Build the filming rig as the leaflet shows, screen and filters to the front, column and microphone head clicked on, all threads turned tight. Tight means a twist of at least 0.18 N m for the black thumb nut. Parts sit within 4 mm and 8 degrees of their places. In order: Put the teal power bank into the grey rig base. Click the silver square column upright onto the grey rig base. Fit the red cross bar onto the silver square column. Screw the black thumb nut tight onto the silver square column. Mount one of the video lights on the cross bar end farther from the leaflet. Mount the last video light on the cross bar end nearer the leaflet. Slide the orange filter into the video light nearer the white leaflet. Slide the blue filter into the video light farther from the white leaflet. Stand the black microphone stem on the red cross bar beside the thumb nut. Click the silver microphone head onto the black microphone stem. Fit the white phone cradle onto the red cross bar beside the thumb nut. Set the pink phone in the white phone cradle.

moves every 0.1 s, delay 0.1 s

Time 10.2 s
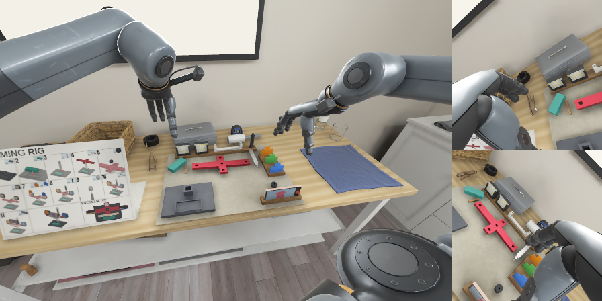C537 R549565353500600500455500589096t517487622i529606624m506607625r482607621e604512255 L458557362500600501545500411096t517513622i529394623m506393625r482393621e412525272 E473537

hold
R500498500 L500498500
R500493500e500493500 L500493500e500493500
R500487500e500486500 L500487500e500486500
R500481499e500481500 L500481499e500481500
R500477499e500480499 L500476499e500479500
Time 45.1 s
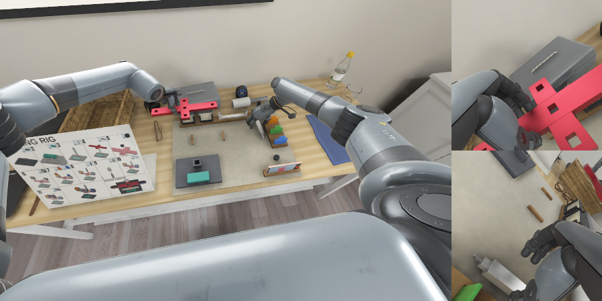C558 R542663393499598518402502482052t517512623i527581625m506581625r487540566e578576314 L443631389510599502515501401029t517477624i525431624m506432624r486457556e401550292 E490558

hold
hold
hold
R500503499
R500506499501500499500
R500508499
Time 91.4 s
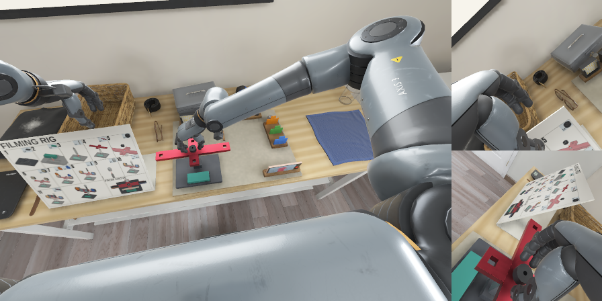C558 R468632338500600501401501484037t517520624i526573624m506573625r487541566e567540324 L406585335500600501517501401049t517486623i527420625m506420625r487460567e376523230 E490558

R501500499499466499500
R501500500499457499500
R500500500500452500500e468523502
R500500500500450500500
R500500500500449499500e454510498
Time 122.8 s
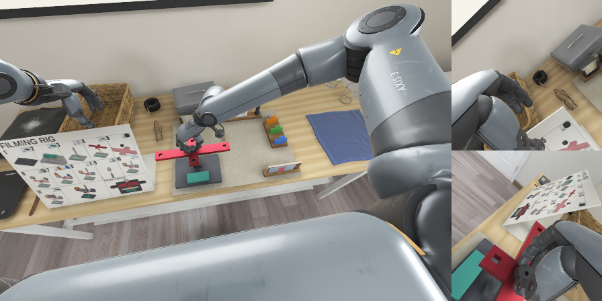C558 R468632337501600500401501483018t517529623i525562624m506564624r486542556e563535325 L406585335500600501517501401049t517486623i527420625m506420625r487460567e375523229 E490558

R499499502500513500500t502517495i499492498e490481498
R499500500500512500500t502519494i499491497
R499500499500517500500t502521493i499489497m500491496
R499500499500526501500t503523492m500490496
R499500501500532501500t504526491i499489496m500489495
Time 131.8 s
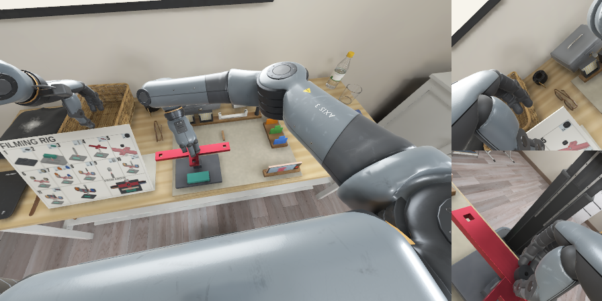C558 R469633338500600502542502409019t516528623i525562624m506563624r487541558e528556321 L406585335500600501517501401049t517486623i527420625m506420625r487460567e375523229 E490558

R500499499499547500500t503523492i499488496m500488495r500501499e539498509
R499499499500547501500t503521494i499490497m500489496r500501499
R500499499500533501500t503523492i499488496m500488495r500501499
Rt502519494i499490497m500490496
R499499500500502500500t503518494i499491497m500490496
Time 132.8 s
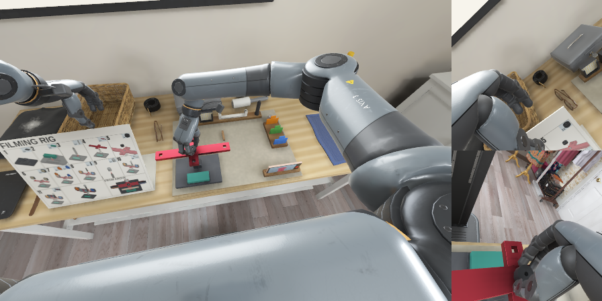C558 R469633338501600501444502417018t517528623i525562624m506563624r486543556e551554326 L406585335500600501517501401049t517486623i527420625m506420625r487460567e375523229 E490558

R499500500501549500500t502518494i499491497m500491496
R499500500500537501500t504519494m500490496
R499500501500518501500t505522493i499490496m500489495
R499500501500505501500t508525492i499489496m500487494
Rt508526491
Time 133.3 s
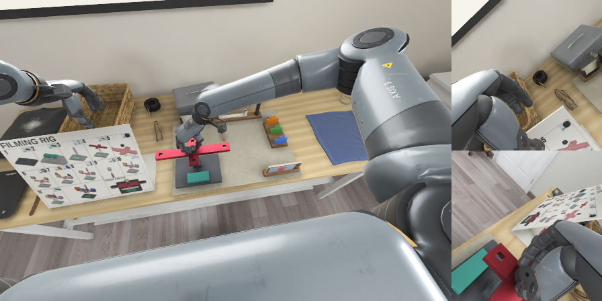C558 R468633337501600501406501465018t513527623i525561624m506563624r486543556e564543325 L406585335500600501517501401049t517486623i527420625m506420625r487460567e375523230 E490558

hold
R499500501500503499500t509526491
R499500501500509499500e497487500
R499500501500512500500
R499500501500513500500
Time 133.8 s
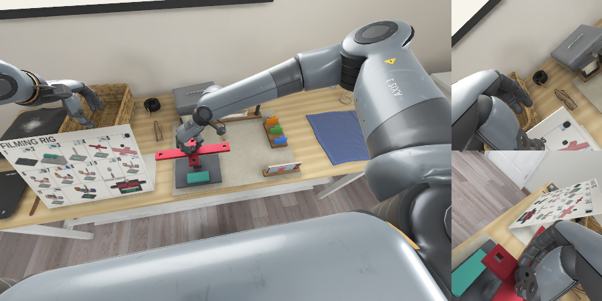C558 R468633337501600500404501473018t514528623i525561624m506563624r486543556e564541325 L406585335500600501517501401049t517486623i527420625m506420625r487460567e375523230 E490558

R499500502501514500500e489475499
R500500502501514500500
R500500503500514500500e488475497
R500500501499513500500t510526491i499488496
R500500501500512500500
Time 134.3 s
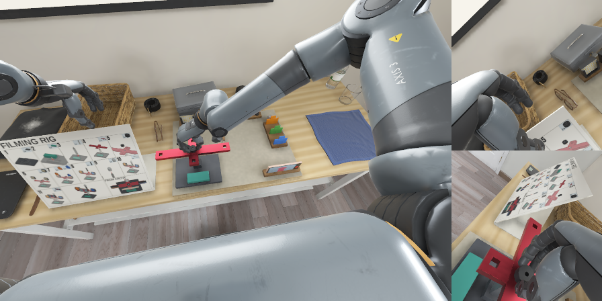C558 R468633338500600501400500495018t513528623i525562624m506563624r486543556e559529324 L406585335500600501517501401049t517486623i527420625m506420625r487460567e375523230 E490558

R500500501500508500500
hold
Rt512526491
hold
R500500500500504500500
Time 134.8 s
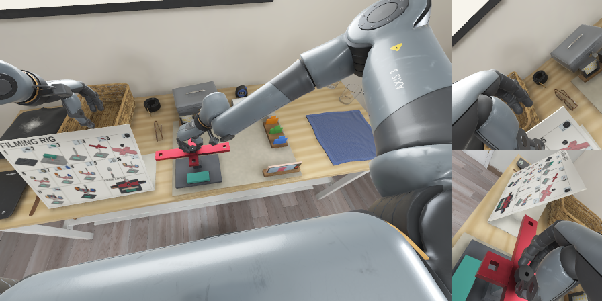C558 R468633337501600500400501505018t513527623i525562624m506563624r486543556e563533324 L406585335500600501517501401049t517486623i527420625m506420625r487460567e375523230 E490558

R500500500500516500500
R499500500500529500500t513527491
R500500501500533501500
R500499502501523501500
Rt505524492i499491497m500485494
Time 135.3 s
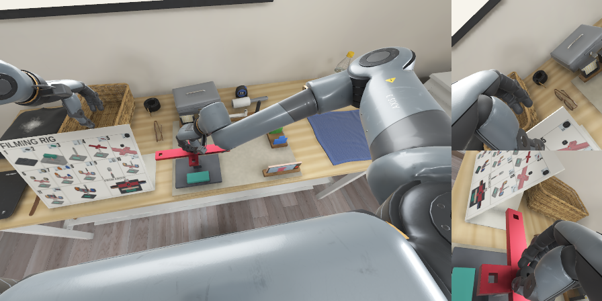C558 R467633337500600499409500541016t520530623i525559624m506564624r486543556e573550323 L406585335500600501517501401049t517486623i527420625m506420625r487460567e375523230 E490558

Rt500518493m500484493
R503499504500501500500t496514494m500484493
R503499504t496515494
R503499504500502500500t495515494
R503499504501510500500
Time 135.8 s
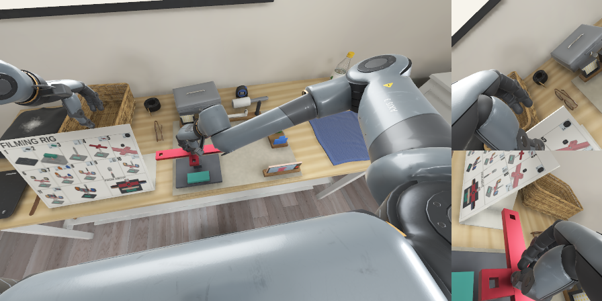C558 R467633337500600499410500545008t525535622i524557623m506563624r486543556e574553322 L406585335500600501517501401049t517486623i527420625m506420625r487460567e376523230 E490558

R503499505501518500500e499510499
R503499505500514500500e500506499
R504499505500506499500t496517494i500496498
hold
hold
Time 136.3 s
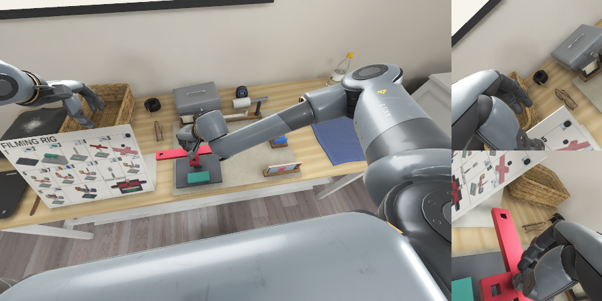C558 R467633337499600499420500559009t521534622i524555622m506564625r486543556e574557322 L406586335500600501517501401049t517486623i527420625m506420625r487460567e376523230 E490558

Rt497514495i500498499m500486494
Rt499506498i500499500m500495498
Rt500499500i500501500m500501500
Rt500499500i500501500
Rt500498500i500502500m500501500
Rt499498500i500502500m500501500
Rt498494500i501506500m500504499r500500501
Rt496487500i501516501m500510499r500499505
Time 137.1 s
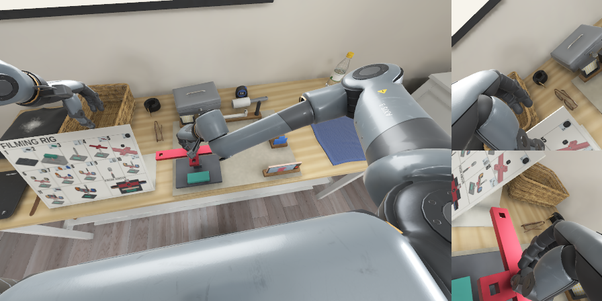C558 R467633337499600499420500560015t523531623i525559623m506567625r486543556e574557322 L406586335500600501517501401049t517486623i527420625m506420625r487460567e376523230 E490558

Rt494480500i502523501m500514499r500497506 L500500500
Rt494482500i502522501m500510500r500498507
R499500500t497492500i501509500m500504500r500499505 L500500499500499500500
Rt499500500i500500501r500500504
hold
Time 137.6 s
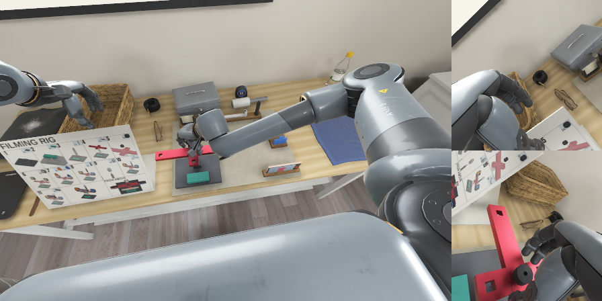C558 R468633338500600500420500560055t516510623i527584624m506580624r487540564e574556322 L406586334500600501517501402049t517486623i527420625m506420625r487460567e375523229 E490558

Ri500497500
Rt500501501
Ri500499500
hold
Rt500501500
R501499500 L500500501
R501492500
R501485501
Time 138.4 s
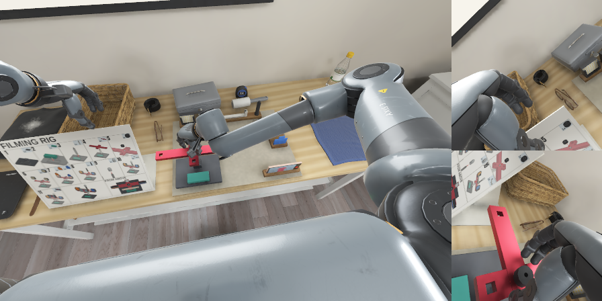C558 R468633338500600500420500560049t517514624i527579625m506580624r487540566e574556322 L406586335500600501518501402049t517486623i527420625m506420625r487460567e375523230 E490558

R501486510500503500500
R502490520500507500500
R503497534500511500500
R504504545500515500500e491500503
R504508549500516500500
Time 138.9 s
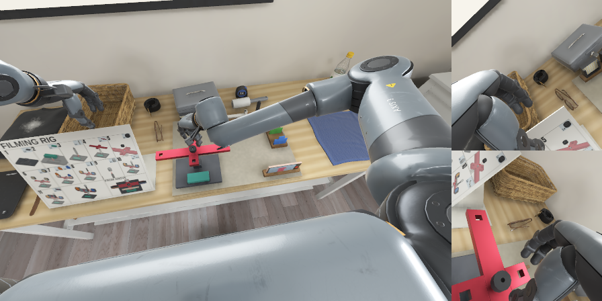C558 R469627347500600500426500568049t517514624i527579625m506580624r487540566e574553322 L406586335500600501518501402049t517486623i527420625m506420625r487460567e375523230 E490558

R504508550501516500500
R504508550501516500500
R505508549500516500500
R505508549500517500500e478507503
R504508550501517500500e473507503
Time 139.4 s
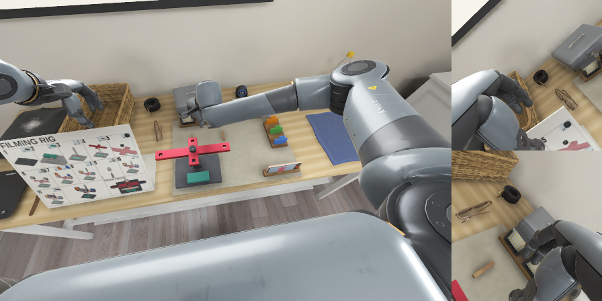C558 R471631371500600500448500585049t517514624i527579625m506580624r487540566e566556324 L406585335500600501518501402049t517486623i527420625m506420625r487460567e375523230 E490558

R504509550501516500500e470509502
R504511549501515500500e468512499
R503516544501514500500e462515497
R502521537501512500500
R501523521501507500500
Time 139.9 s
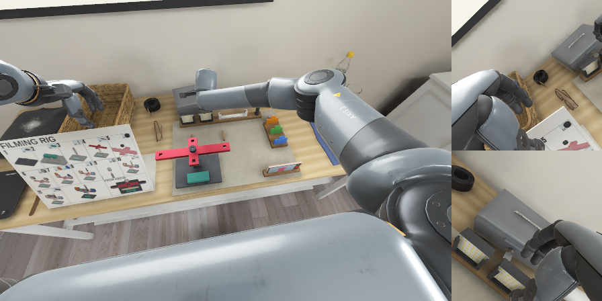C558 R474637401500600499479501598049t517514624i527579625m506580624r487540566e548562324 L406585335500600501518501402049t517486623i527420625m506420625r487460567e375523230 E490558

R500523507
R500516500 L501499499
R501505499501500500500
hold
R500500500
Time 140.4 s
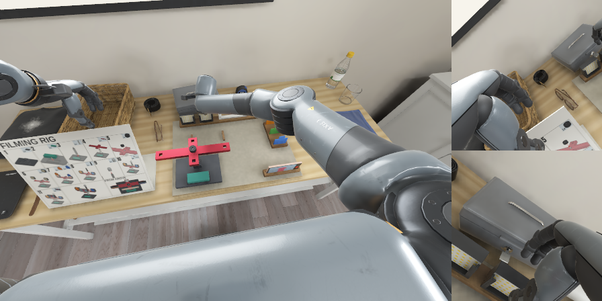C558 R474646407499600500485500599049t517514624i527579625m506580624r487540566e539569321 L406585335500600501518501402049t517486623i527420625m506420625r487460567e375523230 E490558

hold
R499501500t500502500i500498500m500498500
R500506500t500505500i500495500m500495500
R500512499501500500500i500495500
R500515499t500505500i499495500m500495500
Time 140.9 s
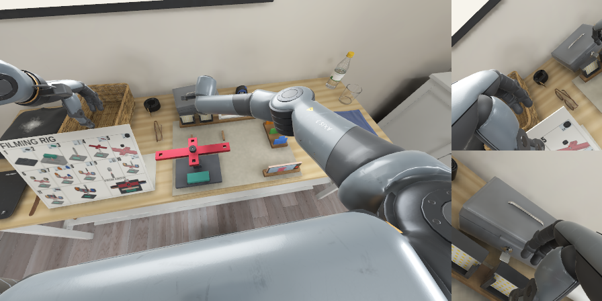C558 R474647407500600500485500599046t517516624i526578625m506578624r487540566e538570320 L406585335500600501518501402049t517486623i527420625m506420625r487460567e375523230 E490558

R500515500t500504500i499494500m500495500
R499512500t500504500i499494500m500495500
R500510500t500504500i499494500m500495500 L500500500
R501507500t500504500i499494500m500495500
R500505500t500504500i499494500m500495500
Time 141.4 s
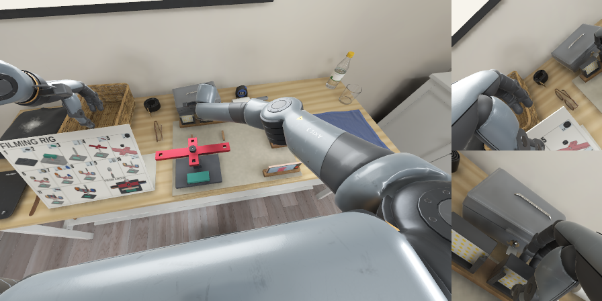C558 R474655407500600501485499599031t517522624i525569625m506570624r487540566e534574317 L406585335500600501518501402049t517486623i527420625m506420625r487460567e375523230 E490558

Rt500505500i499494500m500495500
Rt500505500i499494500m500495500
Rt500505500i499493500m500495500
Rt500499500i500499499m500495500
R501498500500499500500t501507498i500494498m500498499
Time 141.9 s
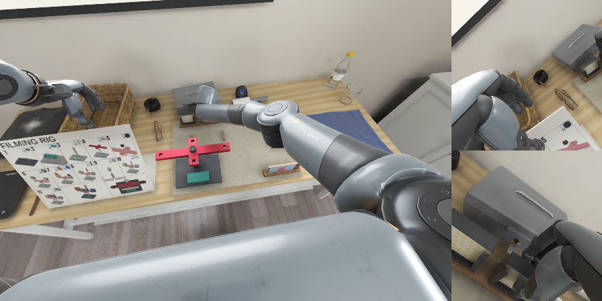C558 R474656407500600501485499599019t517527624i525562626m506563625r487540566e532575317 L406585335500600501518501402049t517486623i527420625m506420625r487460567e375523230 E490558

R501495500t502522493i499488495m500492496r500500498
R500492500t504536486i499482493m500487493r500500497
R499490499t505539483i498479492m500484492
R500490500i498479491r500500497
R501491500r500500497
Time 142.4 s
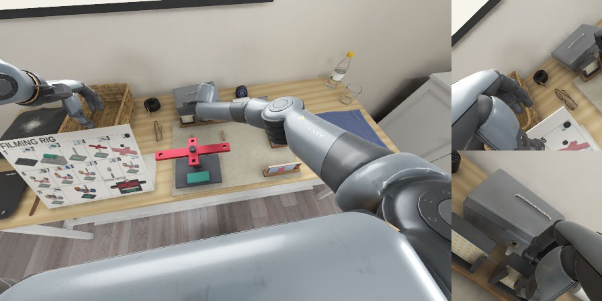C558 R474654406500600501484499599016t516529623i525561625m506562624r487540564e535573318 L406585335500600501518501402049t517486623i527420625m506420625r487460567e375523229 E490558

R500494500m500483492
R500497500r500500497
hold
hold
R503491494r500501498e515490507
